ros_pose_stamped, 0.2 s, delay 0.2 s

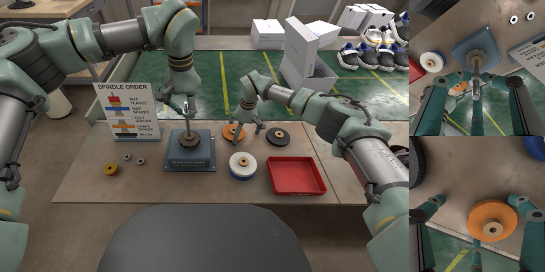R 612 -161 801, 0 0 -100, -1 100 0, 125, tips 0 -70 147, 61 35 146, -61 35 146. L 511 55 1013, 0 -1 -100, -1 100 -1, 19, tips 0 17 144, 17 -9 145, -15 -6 144. Base. Head 0 50. Camera 105 0 1384, 64 0 -77, 0 -100 0
right_pose: {position: {x: 0.6116, y: -0.1607, z: 0.8005}, orientation: {x: 0.005, y: -1.000, z: -0.002, w: 0.001}}
right_gripper: {position: 0.1246}
right_thumb: {thumb_x: 0.0000, thumb_y: -0.0699, thumb_z: 0.1468}
right_index: {index_x: 0.0610, index_y: 0.0355, index_z: 0.1462}
right_middle: {middle_x: -0.0612, middle_y: 0.0349, middle_z: 0.1465}
left_pose: {position: {x: 0.5112, y: 0.0553, z: 1.0126}, orientation: {x: 0.004, y: -1.000, z: 0.003, w: 0.000}}
left_gripper: {position: 0.0186}
left_thumb: {thumb_x: 0.0000, thumb_y: 0.0169, thumb_z: 0.1444}
left_index: {index_x: 0.0167, index_y: -0.0091, index_z: 0.1454}
left_middle: {middle_x: -0.0147, middle_y: -0.0064, middle_z: 0.1444}
base: {forward: 0.0000, left: 0.0000, turn_left: 0.000}
head: {pan: 0.000, tilt: 0.873}

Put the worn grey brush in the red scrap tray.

right_pose: {position: {x: 0.6099, y: -0.1591, z: 0.8362}, orientation: {x: 0.005, y: -1.000, z: -0.002, w: 0.001}}
right_gripper: {position: 0.1103}
right_thumb: {thumb_x: 0.0000, thumb_y: -0.0649, thumb_z: 0.1468}
right_index: {index_x: 0.0527, index_y: 0.0305, index_z: 0.1461}
right_middle: {middle_x: -0.0533, middle_y: 0.0305, middle_z: 0.1464}
left_pose: {position: {x: 0.5106, y: 0.0553, z: 1.0480}, orientation: {x: 0.004, y: -1.000, z: 0.002, w: 0.000}}
left_gripper: {position: 0.0039}
left_thumb: {thumb_x: 0.0000, thumb_y: 0.0079, thumb_z: 0.1397}
left_index: {index_x: -0.0025, index_y: 0.0017, index_z: 0.1344}
left_middle: {middle_x: 0.0033, middle_y: -0.0044, middle_z: 0.1354}
base: {forward: -0.0001, left: 0.0000, turn_left: 0.000}
head: {pan: 0.000, tilt: 0.871}
